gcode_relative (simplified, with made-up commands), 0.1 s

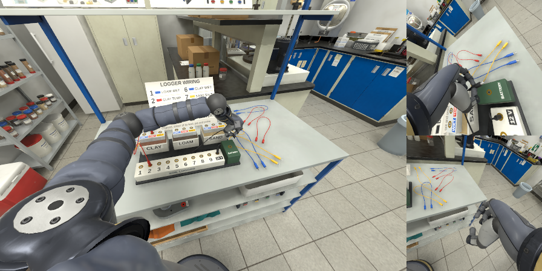R 499 -300 300, 0 35 -94, 100 0 0, 15, tips 17 26 106, 17 68 108, 6 44 74, -9 40 66, -22 39 60. L 599 172 139, 4 6 -100, -88 48 0, 0, tips 17 -36 105, 19 -56 108, 6 -45 63, -10 -42 57, -22 -42 51. Base. Head 31 42. Camera 122 44 570, 64 38 -67, 52 -86 0

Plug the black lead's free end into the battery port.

T1 G91 G1 X0.0 Y0.0 Z0.0 A0.0 B0.0 C0.0 S15.2
T2 G91 G1 X1.0 Y0.4 Z3.4 A3.0 B-1.9 C-1.4 S0.0
